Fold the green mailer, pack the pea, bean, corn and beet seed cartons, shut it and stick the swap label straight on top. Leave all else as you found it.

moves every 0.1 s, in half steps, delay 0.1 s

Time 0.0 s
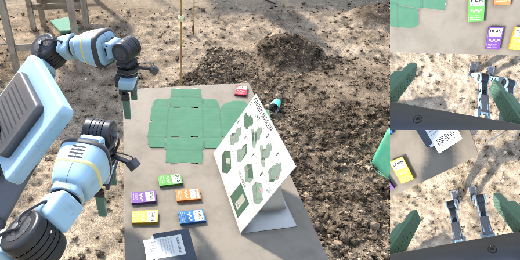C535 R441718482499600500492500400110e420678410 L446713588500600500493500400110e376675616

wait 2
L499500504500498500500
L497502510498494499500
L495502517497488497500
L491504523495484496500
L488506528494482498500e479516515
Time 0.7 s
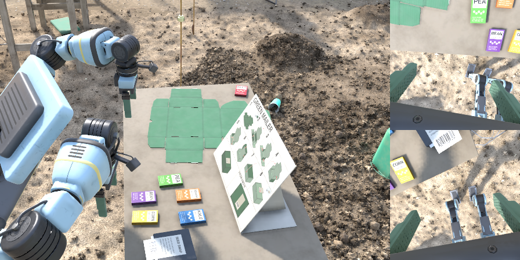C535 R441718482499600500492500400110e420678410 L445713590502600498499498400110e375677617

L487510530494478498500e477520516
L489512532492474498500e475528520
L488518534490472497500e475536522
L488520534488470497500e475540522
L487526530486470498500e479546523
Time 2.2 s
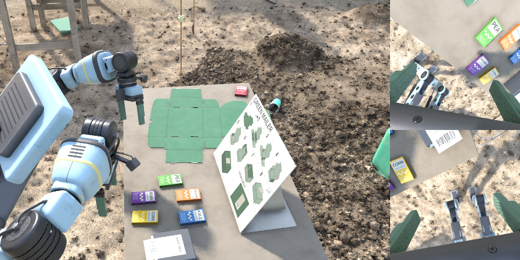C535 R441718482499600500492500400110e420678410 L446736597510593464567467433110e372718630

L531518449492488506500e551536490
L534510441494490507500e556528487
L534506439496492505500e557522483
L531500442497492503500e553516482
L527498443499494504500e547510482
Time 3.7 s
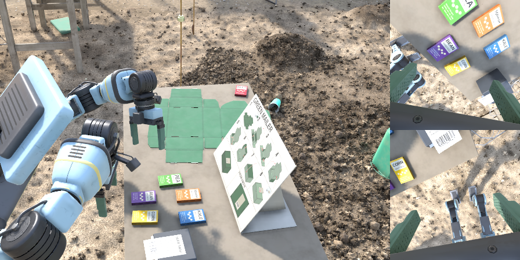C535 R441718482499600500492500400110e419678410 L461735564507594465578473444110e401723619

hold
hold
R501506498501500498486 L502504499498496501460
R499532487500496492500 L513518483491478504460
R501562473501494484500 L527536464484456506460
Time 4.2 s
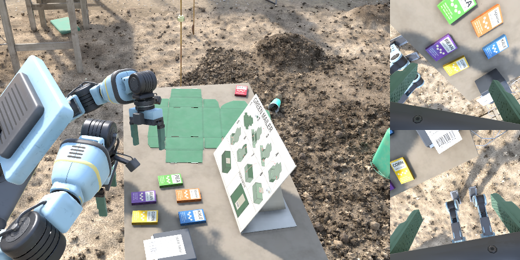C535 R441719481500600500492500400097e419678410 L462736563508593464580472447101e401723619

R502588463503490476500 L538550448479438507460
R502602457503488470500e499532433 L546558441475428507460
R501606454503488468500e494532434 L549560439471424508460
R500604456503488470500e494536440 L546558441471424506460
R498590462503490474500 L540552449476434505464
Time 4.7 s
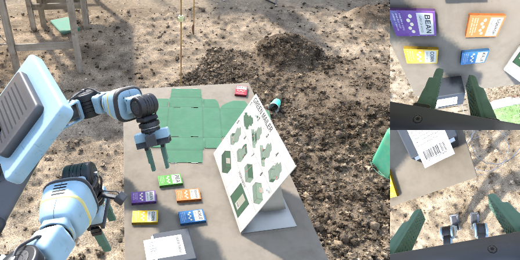C535 R442745471526597503502503400096e419686394 L473750549527585455596474510029e401729619

R500566471502492480500 L532540461480448505500
R501536484501496490500 L519522478489470503500
R499512496 L506508493496490501500
hold
hold
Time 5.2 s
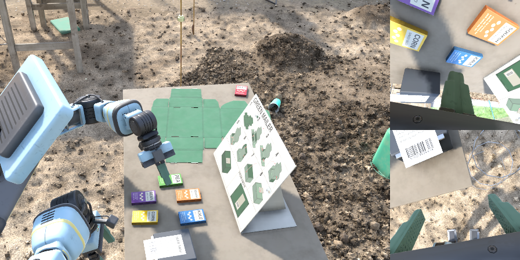C535 R442757466537593506507504400096e419693386 L479757542539581456589480542000e403733617

hold
B500501500
B500503500
B500505500
B500506500
B500508499
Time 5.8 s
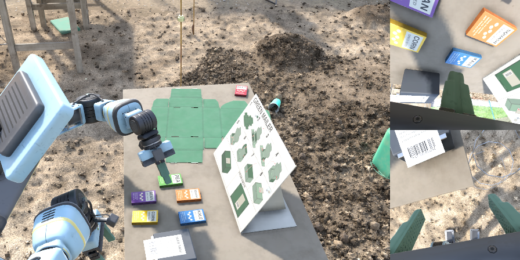C535 R442757467537593506507504400096e419693388 L479757543539581456589480542000e403733618

B499510499
B499512500
B500514500
B500516499
B499517499
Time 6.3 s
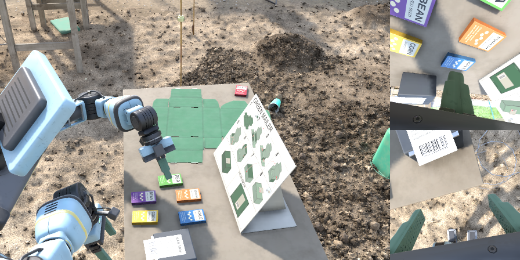C535 R442757473537593506507504400096e419693393 L479757549539581456589480542000e403733624

B499519499
B499521499
B499523499
B499524499
B499525499
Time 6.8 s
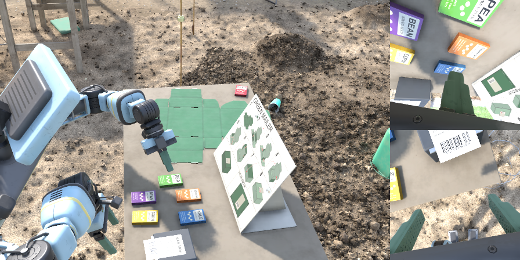C535 R442757484537593506507504400096e419693404 L480757560539581456589480541000e404733634

B499527499
B499528499
B499529499
B499531499
B499532499
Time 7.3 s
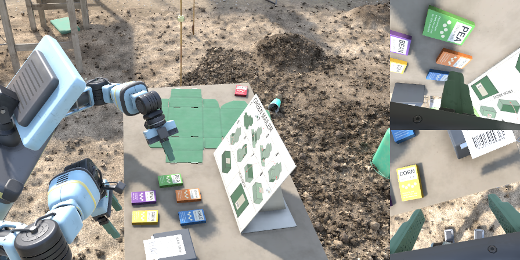C535 R443757499537593506506504400096e419693418 L481757575538581456589480541000e406733649

B499533498
B499535498
B499536499
B499536499
B499537498
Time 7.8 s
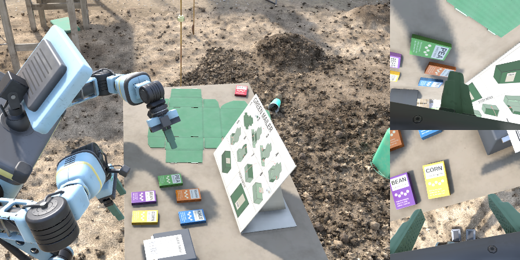C535 R444757517537593505506504400096e420693436 L482757593538581455589480540000e407733667

B499538498
B499539499
B498539499
B498539498
B499540498
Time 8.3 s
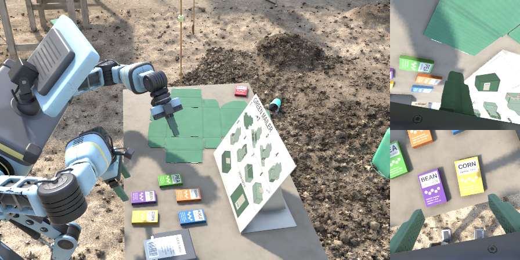C535 R445757537537593505505503400096e421693456 L484757613538581455590480540000e409733687

B499540498
B499541498
B499541498
B498541499
B498541499
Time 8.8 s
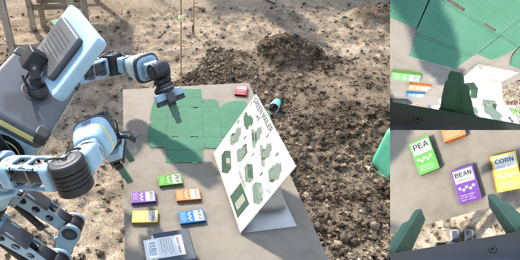C535 R446757558537593505504504400096e421693478 L486757634538581455590480539000e412733708

B499541498
B499540498
B499540498
B498540498
B498540498
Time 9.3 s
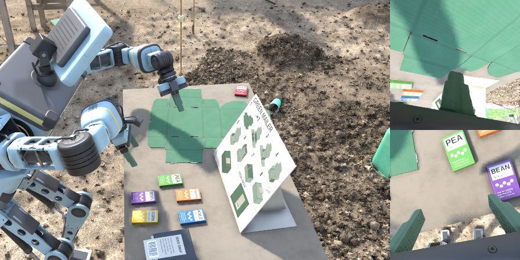C535 R448757579537593505504504400096e422693499 L488757655537581455590480539000e414733730

B499539499
B499539499
B499538499
B499537498
B499536498
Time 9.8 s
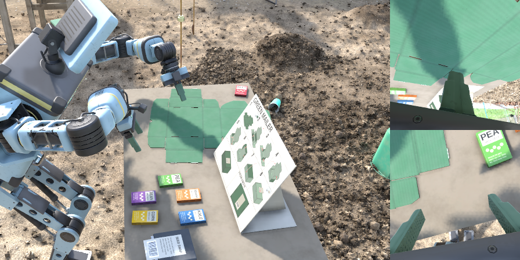C535 R449757600537593504503503400096e423693520 L490757675537581454590480538000e416733751

B498535498
B498534499
B499533499
B499532499
B499531499
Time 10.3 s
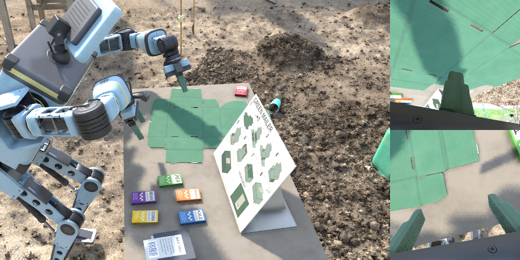C535 R450757618537593504503503400096e424693539 L491757693537581454591480538000e419733769

B499529499
B499528499
B499526499
B499525499
B500524499
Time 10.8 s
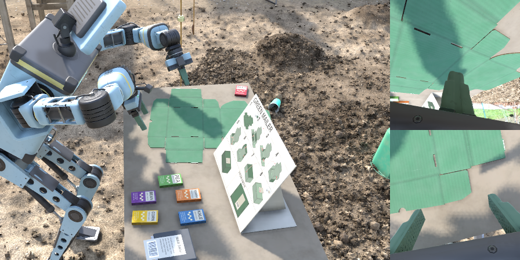C535 R452757633537593504502503400096e425693554 L493757708537581454591480537000e420733785

B500522499
B499520499
B499519499
B499517499
B500515499
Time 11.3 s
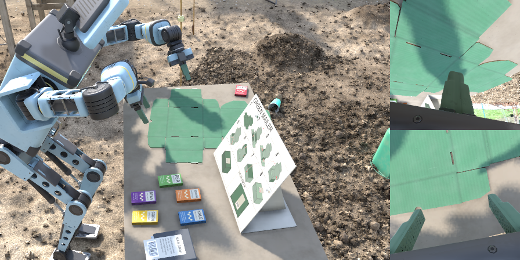C535 R453757644537593504502504400096e426693565 L494757718536581454591480537000e422733796

B500513499
B500512500
B499510500
B499508500
B500506499
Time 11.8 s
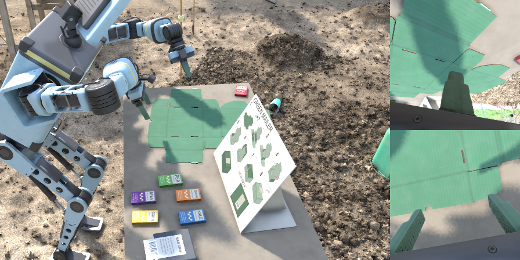C535 R453757650537593504502503400096e426693572 L495757725536581454591480537000e423733803

B500504500
hold
hold
hold
hold
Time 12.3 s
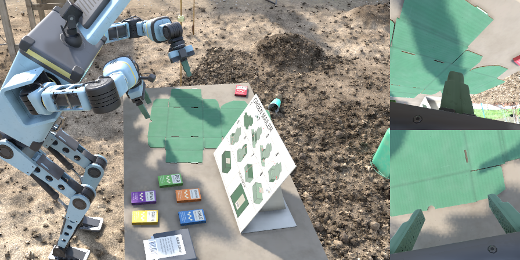C535 R453757652537593504502503400096e426693574 L495757726536581454591480537000e423733805

hold
R500500508 L497500510500498500500
R500500515500498500500 L495498517
R501500513 L496498513500498500500
hold
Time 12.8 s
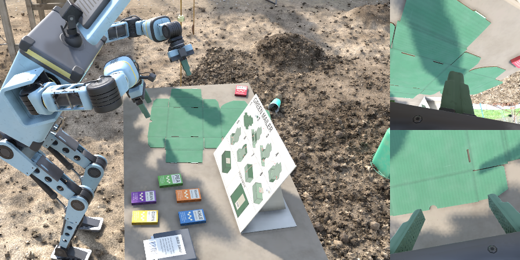C535 R453757653537593504503503400096e427693575 L494757728537581454590480538000e422733806

hold
hold
R525518514499496489500 L520508495512518493540
R552540528500494477500 L543516489525536486540
R574558540500492471500 L559524482532550484540
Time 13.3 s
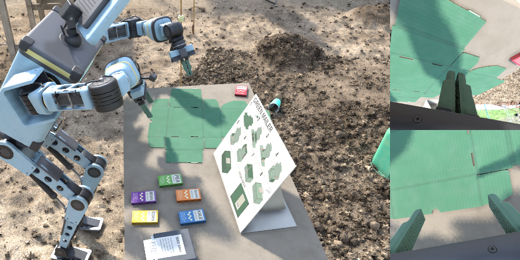C535 R457760656542591505505503400096e428694577 L497758728536582456593475528010e423733805

R584566547500490465500e535544552 L570526481539556480527
R584566549500490465500e533546553 L573526479542560479500
R575562544501490467500 L573524479542562479500
R550556529500494477500 L573526479542562479500
R523550513499496487500 L575526480540562476500
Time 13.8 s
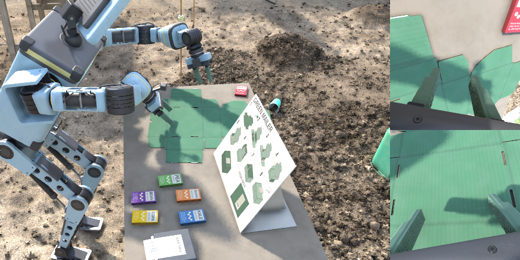C535 R477777667565575509513500401096e437706590 L516765722531590470585460466044e439734788

R507540504 L575524480540562476500
R502534501e505520506 L576524480542562477500e539482430
R501528498 L576522480542562477500e538478428
L578524481542562479500
L581526480540560478500
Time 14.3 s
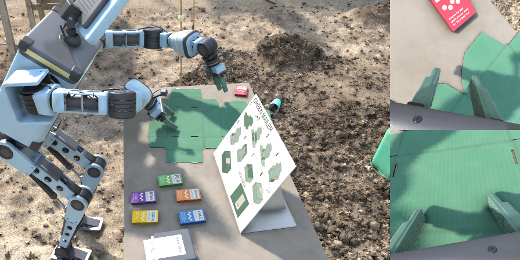C535 R479782668570571510514500401095e438712592 L536771717537592486540470414044e451731769

L576528480537556479500
L558532486528542483500
L540540491518528489500
L523544498
L513540499502504499500
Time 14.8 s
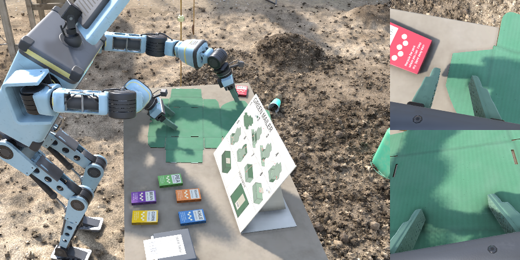C535 R479782668570571510514500401095e438712592 L550779713545589493500492400044e456731750

L506526500
L504520499
hold
hold
R501532498 L505518489
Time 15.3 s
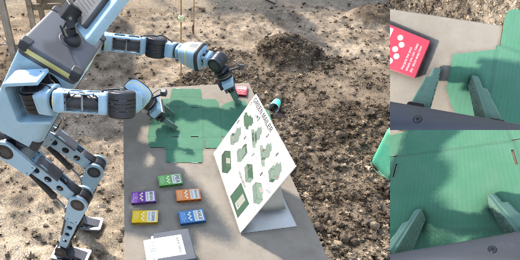C535 R479782668570571510514500401095e438712592 L551781713546589494500493400045e456732748

R499534498 L508516479
R499536498 L509514469
L507514469
R500536494 L504514478
L504512487
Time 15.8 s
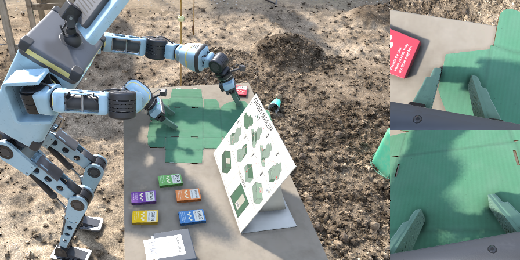C535 R479782669571570510514500401096e438713592 L552781709546589494500493400044e457732744

L502502492496500501500
L504492495489500501500
L504480495477500500500
L504470495464498496500
L502466494457498492500e488512571
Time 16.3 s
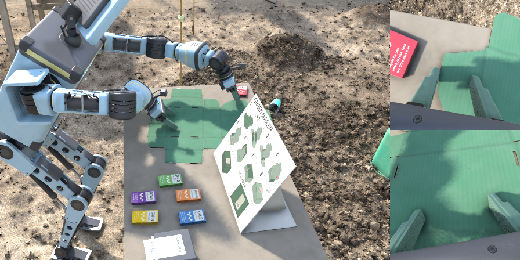C535 R479782668571570510514500401096e438713592 L552778709546587485500483402045e456732747

L501460488453496489500
L496452476461494485500
L492458462470492483500
L496490463474494488500
L503524470476498495500
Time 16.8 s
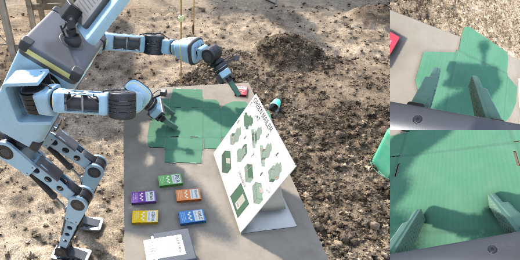C535 R479782668571570510514500401096e438713592 L550768702558570458500448414044e452738763

L506526481485498500500
hold
hold
hold
hold
hold
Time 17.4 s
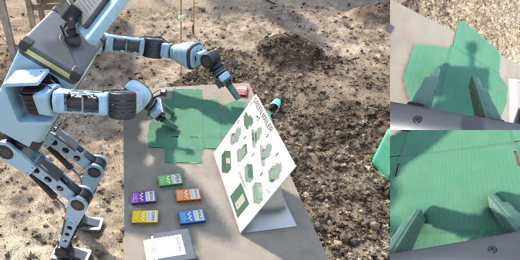C535 R479782668571570510514500401096e438713592 L550771700559567454500443418044e451741763

L504506501
L506508500
hold
hold
hold
L504506514517504505500
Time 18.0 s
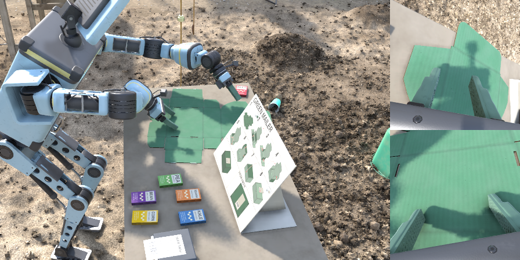C535 R479782668571570510514500401096e438713592 L551771700559567454500443418044e451741762

L506510531537506511500
L509512542554508514500
L509514548560508515500
L509520542552506515500
L508532529538504511500
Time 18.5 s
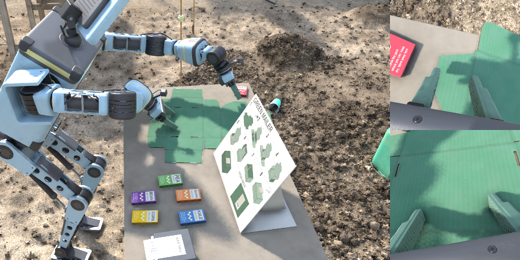C535 R479782668571570510514500401096e438713592 L552774709549585482499479402044e455733754

L507542512521502506500
L506546500
L506538487
L504520478
R502502499500500500500 L504508501
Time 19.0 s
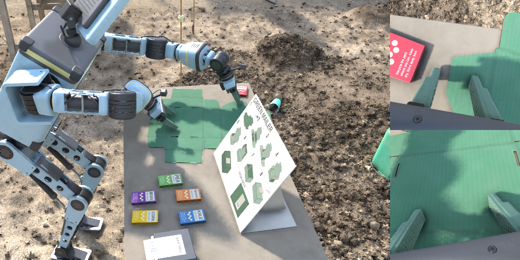C535 R479782668571570510514500401096e438713592 L553781712545589493498493400044e457732745

hold
hold
hold
hold
R500512500 L501510496
R500522500 L500514492
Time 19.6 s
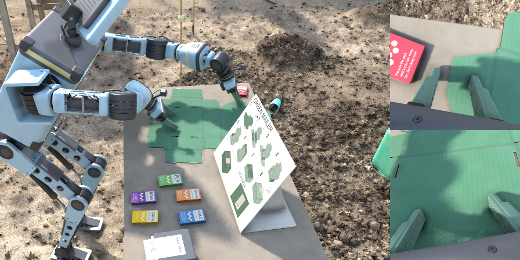C535 R480782668571570511514500401096e438713592 L553781712545589493498493400044e457732745

R498532499 L499518483
R499538498 L499520475
R499540496498498508500 L499520466
R500540494500496508500 L498520464
R498540491499494510500 L500518473
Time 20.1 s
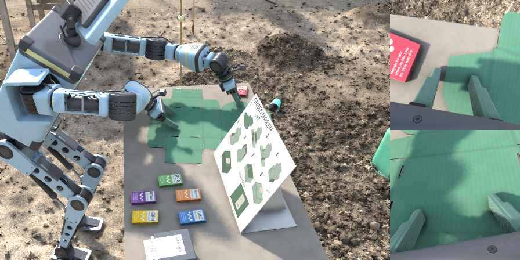C535 R480782670573567512515500401096e439715593 L553781710547588493499493400042e457732742

R498540493497494510500e500508500 L500512479497502503500
Re501506502 L501502484493502504500
L500490485487502502500
L500478485477502500500
L501472488468500497500
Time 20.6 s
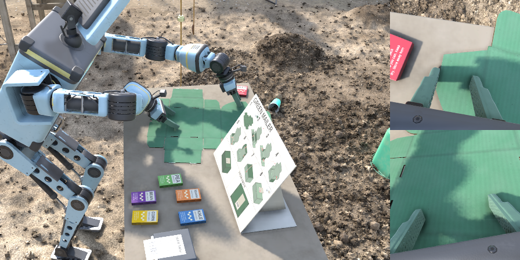C535 R480782669573566514519500402096e438714591 L553781707546588490499490401046e457732742

L501470488462498495500
L500468485462498495500
L501468482465498492500
L500470479468496489500
L496472476478496490500
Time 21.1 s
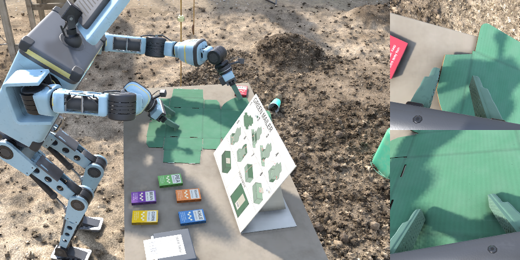C535 R480782669573566514519500402096e438714591 L553772706551579466499461408046e455736755

L495476476488496492500e494502521
R495540494499502512500 L495484482492496493500e497498518
L496496486491498495500
R497538497497504510500 L499520483486500498500
R497538495497504510500 L506534481483500501500
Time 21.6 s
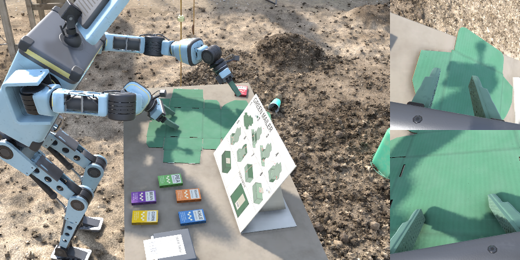C535 R480782669573567514518500402096e438713592 L550767700558569457498449414044e452739762

L506530485487500502500
R497536495
hold
hold
hold
L506506516522502504500
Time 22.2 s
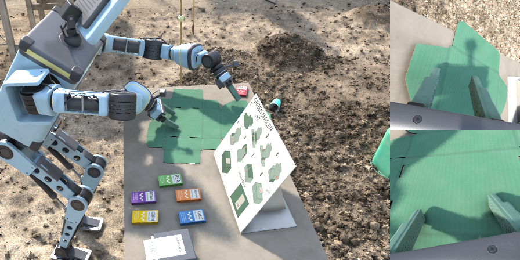C535 R480782669573567513517500401096e438714592 L551771698558566452498442418044e452742761

L507508533543506510500
L508506546558508515500
L508512552564508516500
L507520542551506512500
L508532523531504509500
